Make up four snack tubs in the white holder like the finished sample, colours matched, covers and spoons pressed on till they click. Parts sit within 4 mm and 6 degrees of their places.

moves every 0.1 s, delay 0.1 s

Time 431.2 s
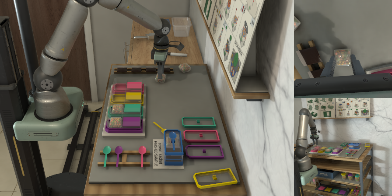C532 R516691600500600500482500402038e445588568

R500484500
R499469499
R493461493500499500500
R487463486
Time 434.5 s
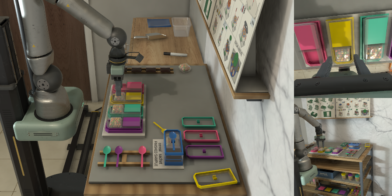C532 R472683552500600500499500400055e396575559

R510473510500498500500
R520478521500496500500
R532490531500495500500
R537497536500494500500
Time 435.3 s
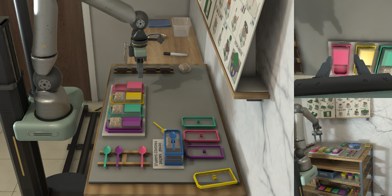C532 R495674575500600499513499401055e412576560

R537501536501493499500
R537500536500494499500
R537500536500494500500
R537500536500494500500
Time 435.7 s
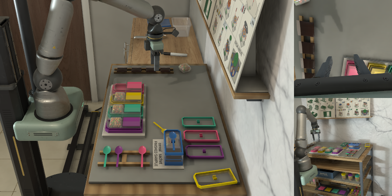C532 R511674591500600499522500403055e430581563

R537500536500494499500
R537500536501494499500e539521511
R538501536501494500500
R538501536500493500500
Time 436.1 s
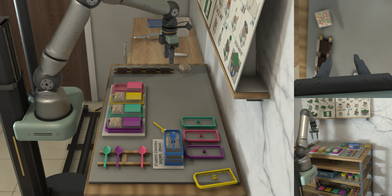C532 R527674607499600500531500405055e447589568

R536501537500493498500
R535506534500494494500
R533513529500495492500
R520519518500497497500
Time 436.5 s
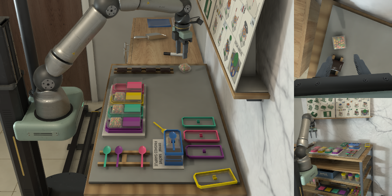C532 R543676623504600499540498409055e462601577

R508522508501499503500
R502515502
R500505500500500501500
hold
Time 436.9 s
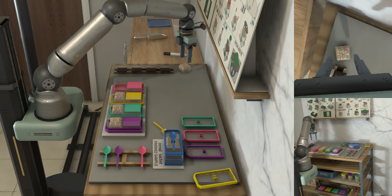C532 R546683626502600500542499409055e468609581

hold
R500509500500500501500
R500517500500500502500
R500520499500500502500
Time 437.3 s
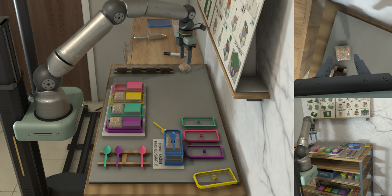C532 R546686626501600500542499409055e468609581

R500516499
R500510500
hold
hold
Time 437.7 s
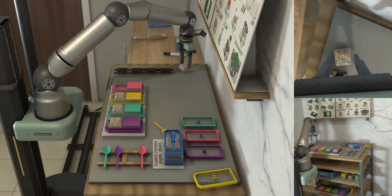C532 R546692626500600500542500409055e470612582

R500499500500500500497
R500500500500500500496
R500500500500500500497
hold
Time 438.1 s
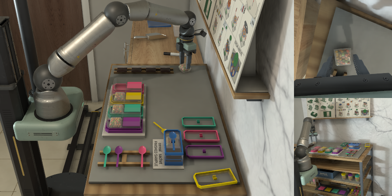C532 R546692626500600500542500409049e470612582

R500500500500500500497
hold
R500500500500500500497
hold
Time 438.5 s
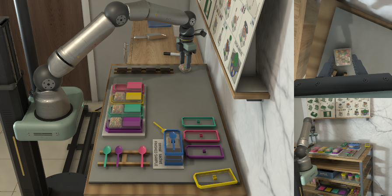C532 R546692626500600500542500409043e470612582

R500500500500500500497
hold
R500500500500500500497
hold
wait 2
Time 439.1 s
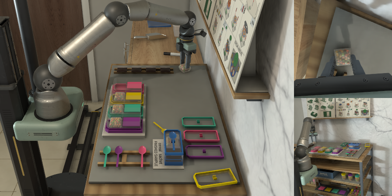C532 R546692626500600500542500409038e470612582

R500485500
R500470500500500498500
R498465499500500495500
R495469496500501494500
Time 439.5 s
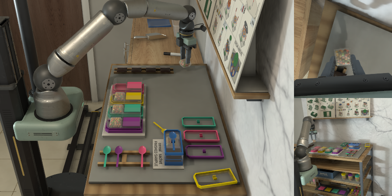C532 R546683626502600500542499409038e469610581

R482477487500503500500
R468485478500505506500
R459493473500507505500
R455498471500508502500
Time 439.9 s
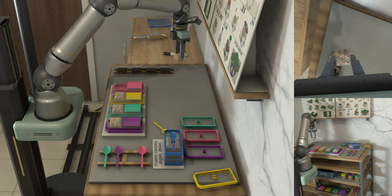C532 R536674619501600500537499407038e460600577

R454499469500507501500
R455500469500507501500
R454500469500508501500
R455500470500508501500
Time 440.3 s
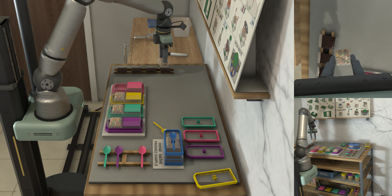C532 R516674606500600500526500403038e442586569

R455500469500508500500
R455499470500508500500
R455499470500507501500
R455500470499507501500
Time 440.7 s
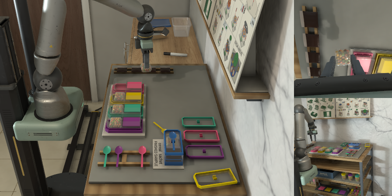C532 R496674592501600500514500401038e422578563

R455500469499508501500
R456500470500508500500
R463503475500506500500
R471504481499504501500
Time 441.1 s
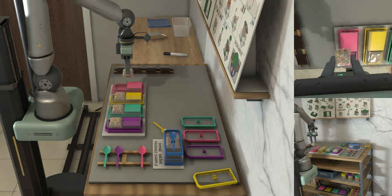C532 R477674578501600500503500400038e400575560

R485503490
R495501497500501501500
hold
R501500500
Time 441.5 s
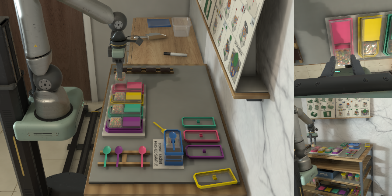C532 R471676575500600500500500400038e392575560

R500501500
R500507500
R500514500
R501517500
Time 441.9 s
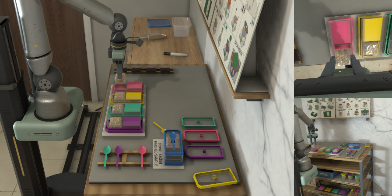C532 R472678575500600500500500400038e393575560

R500515500
R500509500
R500503500500500499516
hold
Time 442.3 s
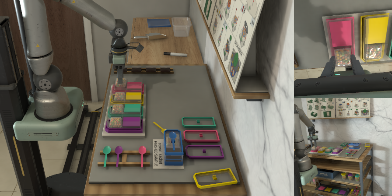C532 R472683575500600500500500400038e397575560

R500500500500500500500
hold
hold
hold
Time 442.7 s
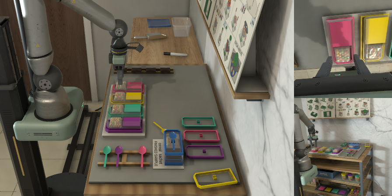C532 R472683575500600500500500400054e397575560

hold
R500486504500504500500
R500474510500509500500
R499477520500519500500
R499488530500528500503
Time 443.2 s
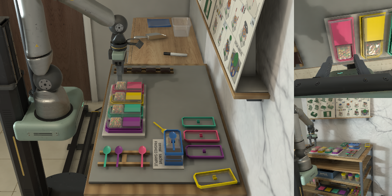C532 R472677577500600500493500400054e394575560

R499496535500533500500
R499499536500534500500
R500500536500533500500
R499500536501533500500
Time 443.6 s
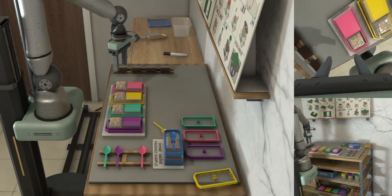C532 R471674591500600499449499414057e396575561

R499500535501533500500
R500500535501533500500
R499501535500534500500
R499502535500534500500
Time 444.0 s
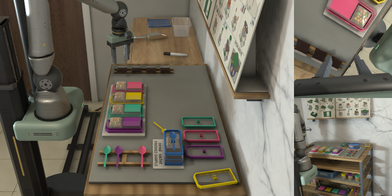C532 R471674606500600500414500449057e402575563

R499508534501532499500
R499517531501528500500
R500524519500518500500
R500527507500508500500
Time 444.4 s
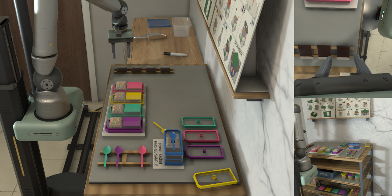C532 R470678621500600500400500494057e413577566

R499517501
R500506500
hold
hold
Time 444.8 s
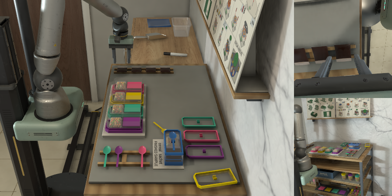C532 R470686623500600500400500501057e418578567

R500511499
R499521499
R499523499
R499519499500499500495
